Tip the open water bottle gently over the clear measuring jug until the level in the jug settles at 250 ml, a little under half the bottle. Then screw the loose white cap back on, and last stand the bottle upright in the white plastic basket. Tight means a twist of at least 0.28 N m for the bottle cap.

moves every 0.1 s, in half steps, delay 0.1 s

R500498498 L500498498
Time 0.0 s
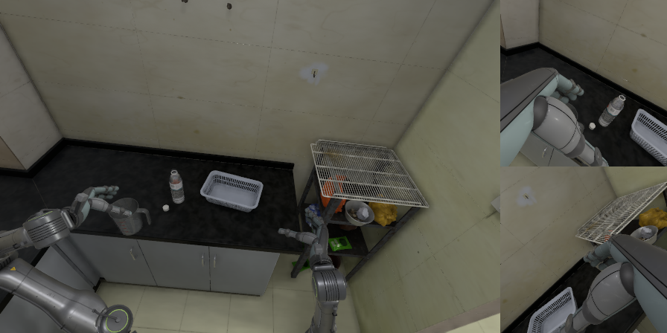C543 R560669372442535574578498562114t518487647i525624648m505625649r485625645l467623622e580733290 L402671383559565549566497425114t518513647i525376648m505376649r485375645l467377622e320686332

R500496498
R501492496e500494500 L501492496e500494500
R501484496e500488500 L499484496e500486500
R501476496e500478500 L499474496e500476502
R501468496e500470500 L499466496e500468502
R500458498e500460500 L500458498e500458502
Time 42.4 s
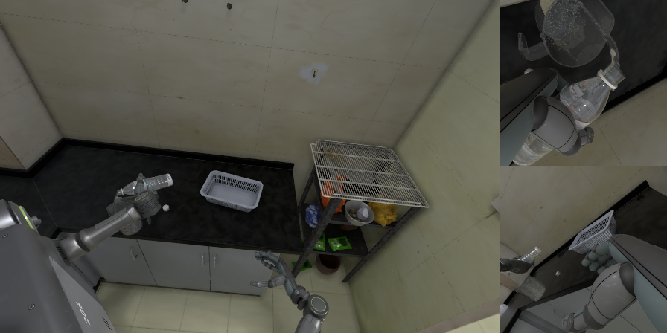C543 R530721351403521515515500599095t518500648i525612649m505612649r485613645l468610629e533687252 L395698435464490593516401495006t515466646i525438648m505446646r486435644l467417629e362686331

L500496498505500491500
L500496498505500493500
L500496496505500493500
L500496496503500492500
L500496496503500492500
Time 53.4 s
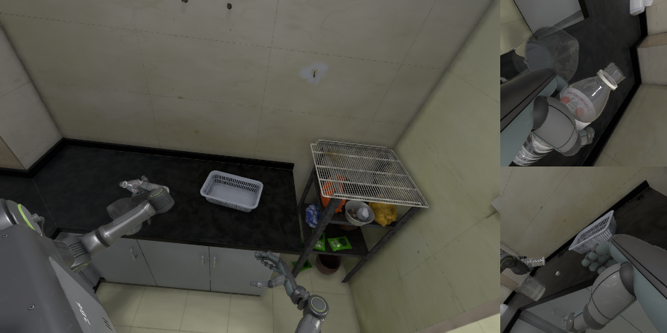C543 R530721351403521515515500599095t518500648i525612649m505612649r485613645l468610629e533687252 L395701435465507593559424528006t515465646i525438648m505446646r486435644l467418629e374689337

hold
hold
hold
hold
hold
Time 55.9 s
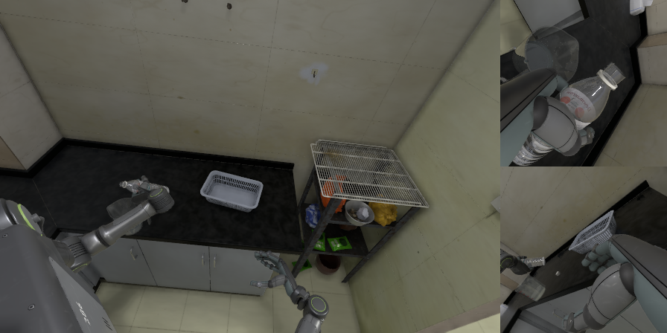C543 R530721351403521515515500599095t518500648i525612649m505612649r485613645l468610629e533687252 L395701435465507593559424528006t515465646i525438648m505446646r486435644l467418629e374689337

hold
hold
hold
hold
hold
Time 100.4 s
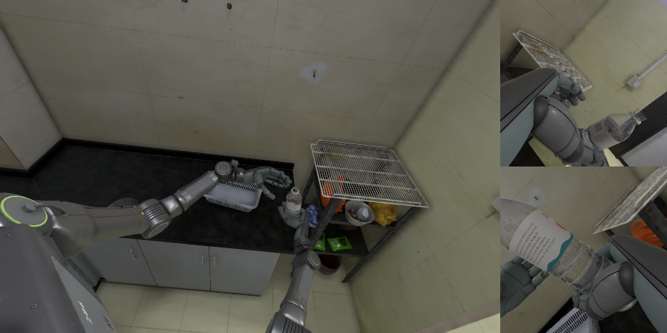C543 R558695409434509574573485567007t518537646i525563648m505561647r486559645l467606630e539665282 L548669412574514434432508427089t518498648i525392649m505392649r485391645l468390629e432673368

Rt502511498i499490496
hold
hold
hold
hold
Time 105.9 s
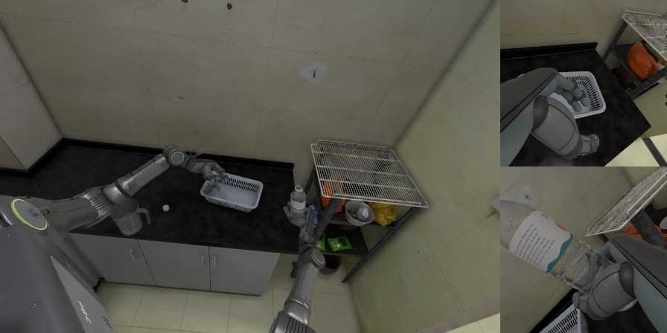C543 R564696410438515577576487564008t517536647i525562648m505562647r486559645l467606630e542663283 L482692432561569461474471408048t518477648i528411649m508411649r488452578l474453570e380669372

L381540516505468543500t500502500i500499500m500499500r500500501
L381540514505468543500
R500496496 L384540512505466541500i500499500
L386542510505466541500
Rt504510498i499494498 L388542508505464539500
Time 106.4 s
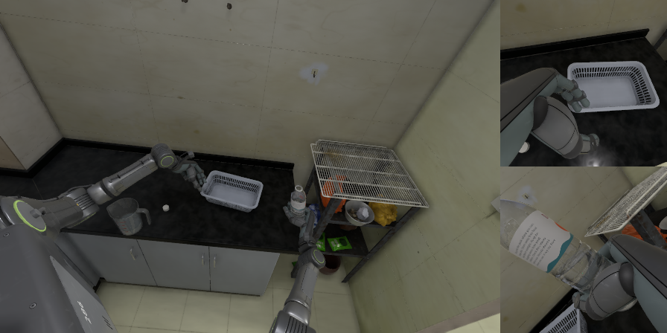C543 R564696410438515577576487564008t517536647i525562648m505562647r486559645l467606630e542663283 L459701437547585475503470405051t518478648i528410649m508410649r488452579l475454571e370667370

L390544507505464539500
L393546505506462537500
L395548503504460537500
L399552500504460537500
L403554498504460535500
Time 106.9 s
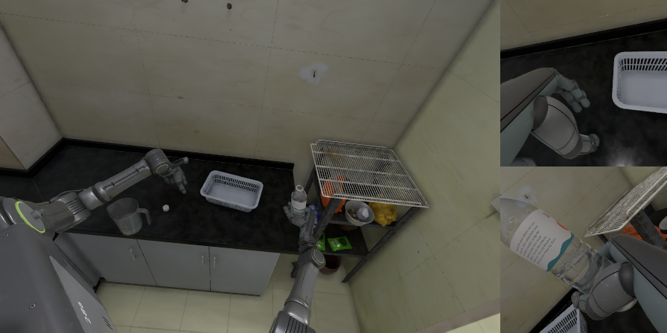C543 R564696410438515577576487564008t519536647i524562648m505562647r486559645l467606630e542663283 L437710439530595488534478408051t518478648i528410649m508410649r488452579l475454571e366669365

L410558497506460535500
L416560496506458533500
Rt501510498 L424566493506458533500
L433572490504458533500
L447576487505462529500
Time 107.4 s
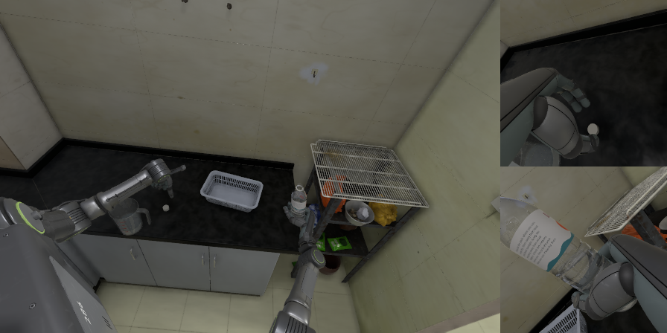C543 R564696410438515577576487564008t518536647i524562648m505562647r486559645l467606630e542663283 L420722440511599497561491421051t518478648i528410649m508410649r488452579l475454571e369676359

L461578487503468525500
L475572489504476519500
L487560490
L495542491
L499524494
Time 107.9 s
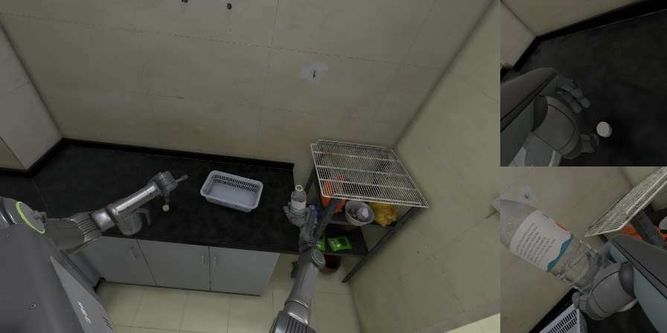C543 R564696410438515577576487564008t517536647i524562648m505562647r486559645l467606630e542663283 L414734439501600500573499431051t518478648i528410649m508410649r488452579l475454571e376681354

L500510496
hold
hold
hold
hold
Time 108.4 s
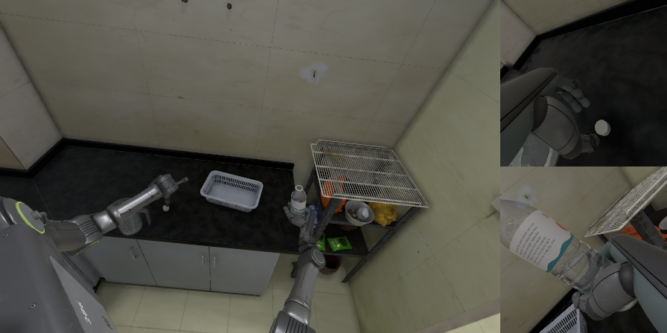C543 R564696410438515577576487564008t517536647i524562648m505562647r486559645l467606630e542663283 L414736438500600500573500432051t518478648i528410649m508410649r488452579l475454571e378682353

hold
hold
hold
hold
hold
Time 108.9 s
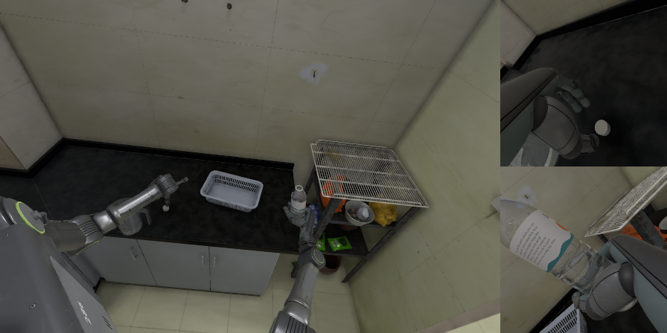C543 R564696410438515577576487564008t517536647i524562648m505562647r486559645l467606630e542663283 L414736438500600500573500432051t518478648i528410649m508410649r488452579l475454571e378682353

hold
hold
hold
hold
hold
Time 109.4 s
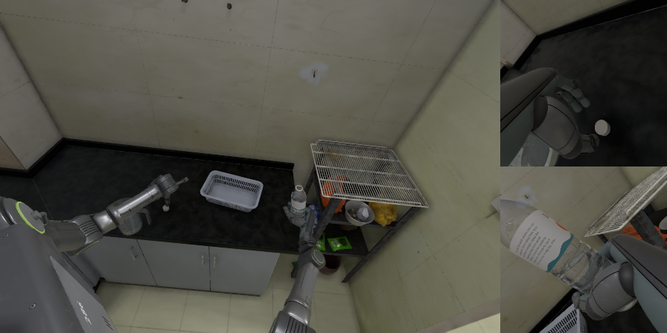C543 R564696410438515577576487564008t517536647i524562648m505562647r486559645l467606630e542663283 L414736438500600500573500432051t518478648i528410649m508410649r488452579l475454571e378682353

L502506498t500498500i500502500m500502500
L502520500t500496500m500501500r500500499
L502540500t501491499i500504500m500504500r500499497l500499498
L500556502t500499500i500501500m500500501r500499500l500499500
L500562502m500501500r500500501l500500501
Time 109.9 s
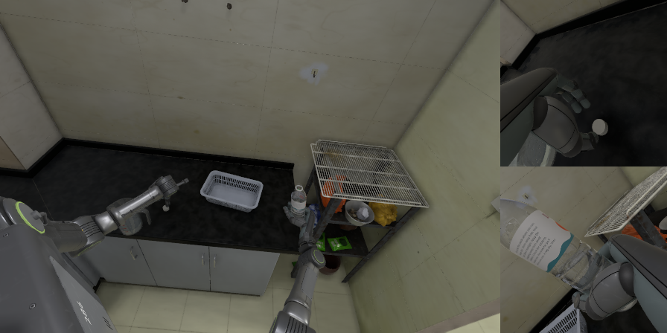C543 R564696410438515577576487564008t517536647i524562648m505562647r486559645l467606630e542663283 L415741439500600500573500432042t518472648i528414649m508413649r488452577l475453570e380683353

L500558500i500499500
L500548498
L500536496
L498522496
hold
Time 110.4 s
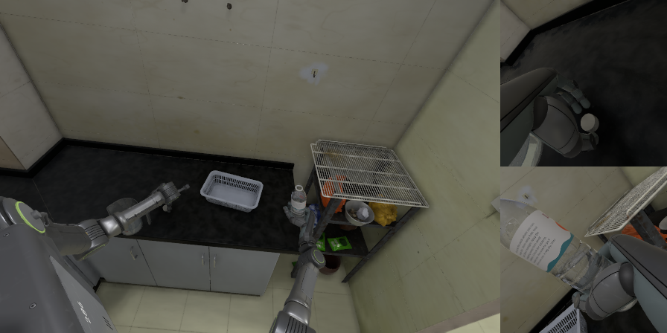C543 R564696410438515577576487564008t517536647i524562648m505562647r486559645l467606630e542663283 L415750439500600500573500432046t518476648i528413649m508413649r488452579l475454571e383685351

hold
hold
L500498498
hold
Ri500495499 Lt500498500i500501500m500501500
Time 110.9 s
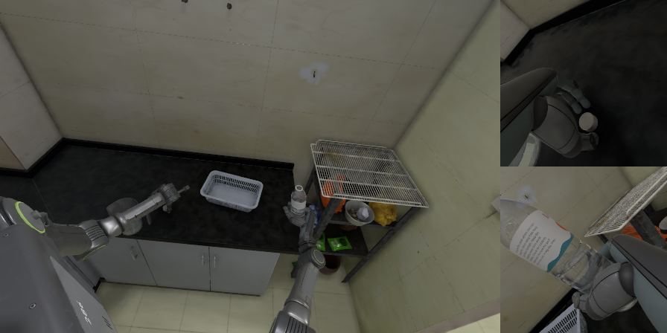C543 R564696410438515577576487564008t517536647i524562648m505562647r486559645l467606630e542663283 L415751439500600500573500432046t518476648i528413649m508413649r488452579l475454571e383685351

Lt500495500i500505500m500505500
Lt500495500
Lt500495500i500505500m500505500
Lt500496500i500505500m500505500
Lt500496500i500505500m500505500
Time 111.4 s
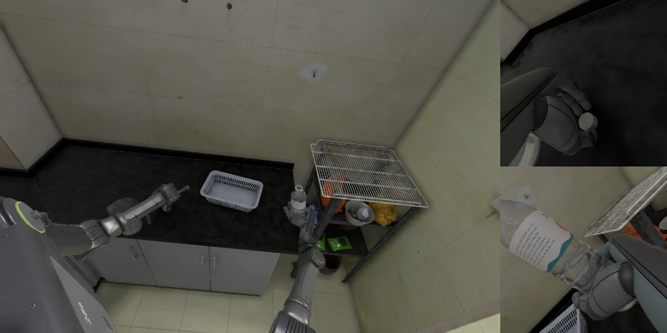C543 R564696410438515577576487564009t517536647i525564649m505562647r486559645l467606630e542663283 L415751439500600500573500432035t518470648i528418649m508418649r488452579l475454571e383685351

Lt500496500i500505500m500505500
Lt500496500i500505500m500505500
Lt500496500i500505500m500505500
Lt500501500i500501500m500502500
Lt501488497i499505498m500504498r500500498l500500499
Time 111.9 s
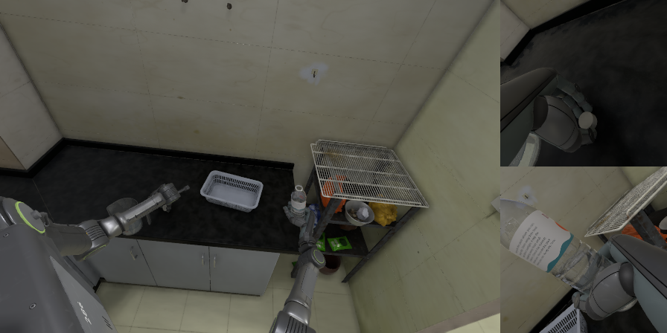C543 R564696410438515577576487564009t517536647i525564649m505562647r486559645l467606630e542663283 L415751439500600500573500432025t518468649i528424650m508425649r488452579l475454571e383685351

Lt502476492i498510496m499509495r500500496l501500497
Lt503465487i498515495m499514494
Lt503468488i498516495m499514494r500500496l501499497
Ri500492497 Lm500514494r500500497l501499497
Li497517494m500515494r500500497
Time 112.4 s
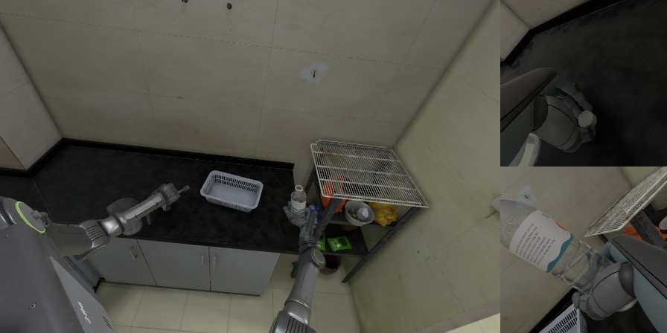C543 R564696410438515577576487564009t517536647i525564649m505562647r486559645l467606630e542663283 L415751439500600500573500432021t518463647i529424649m507425648r488452574l475453567e383685351

Lr500500497l500500497
Lr500499497l500500497
hold
Lr500499497l500499497
hold
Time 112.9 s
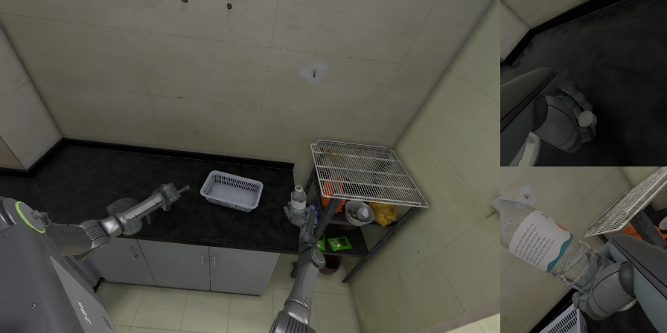C543 R564696410438515577576487564008t517536647i525563648m505562647r486559645l467606630e542663283 L415751439500600500573500432021t518464647i529425649m507426649r489451570l475452563e383685351

Lr499499497
Ll500499499
hold
Lr500498499l500499499
L500494498
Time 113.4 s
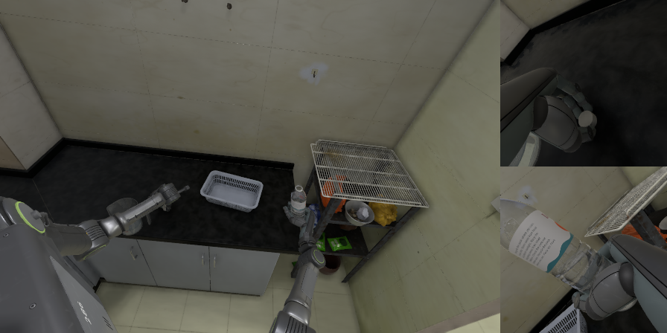C543 R564696410438515577576487564008t517536647i525563648m505562647r486559645l467606630e542663283 L415751439500600500573500432021t518464647i529425649m507426649r488450567l474451561e383685351

L500484498
L500466498
L498442498500500502500
L504418497500502502500
Rt503510498i499494498 L519394496502508502500
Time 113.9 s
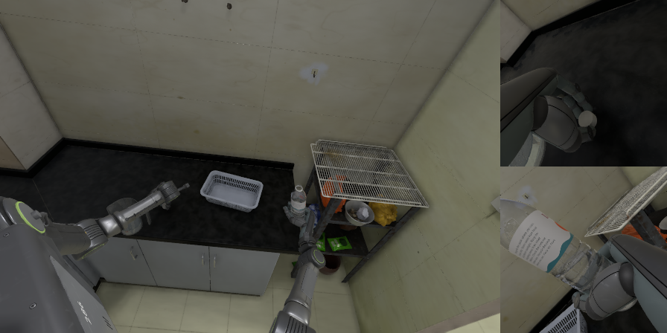C543 R564696410438515577576487564008t517536647i525563648m505562647r486559645l467606630e542663283 L415744439499600500573501432021t518464647i529425649m507426649r488449567l474450560e381684352

L537378494506516503500
L557370493510522501500
L576370489510526499500
L590374487510528497500
L601378484510530497500
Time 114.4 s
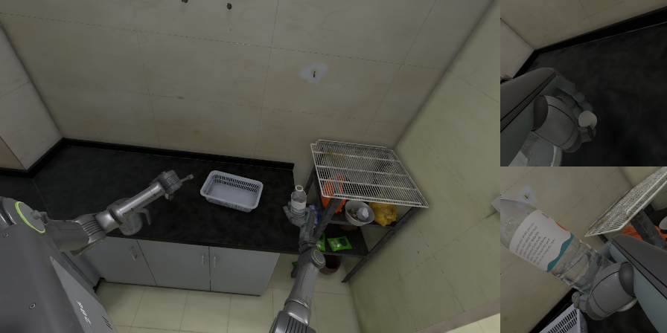C543 R564696410438515577576487564008t518536647i525563648m505562647r486559645l467606630e542663283 L423723439499600505565504424021t518464647i529425649m507426649r488449567l474450560e380682354

L607384483511530495500
L611388481511528493500
L614392478511528491500
L618396476511528489500
L618398474509526489500
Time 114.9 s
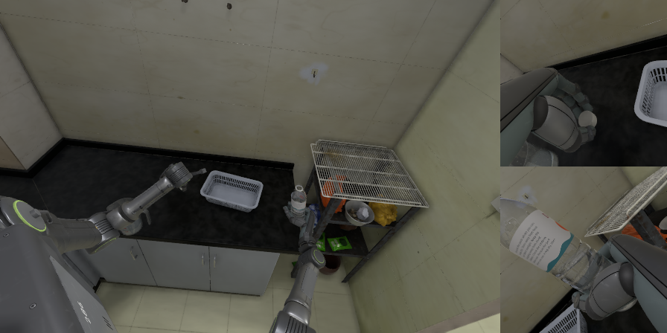C543 R564696410438515577576487564008t518536647i525563648m505562647r486559645l467606630e542663283 L446700436505599513548509413021t518464647i529425649m507426649r488449567l474450560e393683357

L620400472509526489500
L620402472509526489500
L620404470509526489500
L621406468507526489500
L621406466507526489500
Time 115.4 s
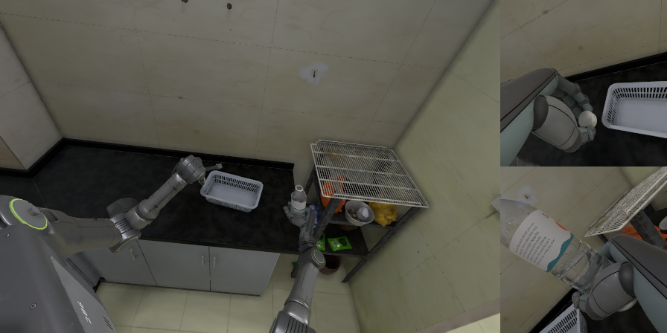C543 R564696410438515577576487564008t518536647i525563648m505562647r486559645l467606630e541663283 L469682431514598517533511406021t518464647i529425649m507426649r488449567l474450560e411683359

L621406466507526489500
L623408465507526489500
L623408463507526489500
L624410461507526491500
L622410460507524491500
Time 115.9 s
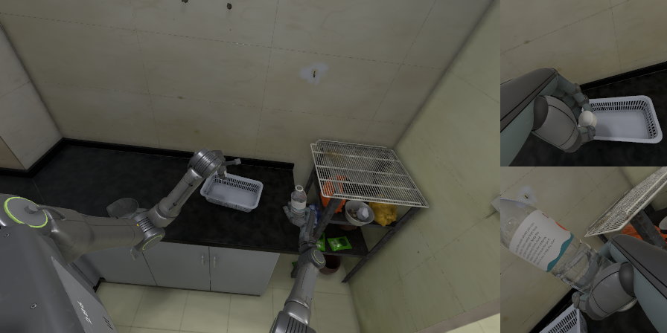C543 R564696410438515577576487564008t518536647i525563648m505562647r486559645l467606630e541663282 L493665425524595518518514403021t518464647i529425649m507426649r488449567l474450560e433679359

L622412458505524491500
L622412456505526493500i496518494
L623412453505526493500
L623414451503526494500
L625418449502526496500
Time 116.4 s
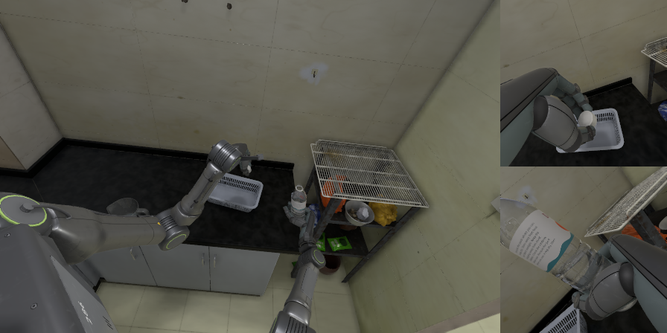C543 R564696410438515577576487564008t518536647i525563648m505562647r486559645l467606630e541663282 L517649417531594516503516401021t518464647i528425649m507426649r488449567l474450560e454670357

L625420447500526498500
L626424443500526502500
L628430439499526506500
L631444437497528510500
L629468437494528515500
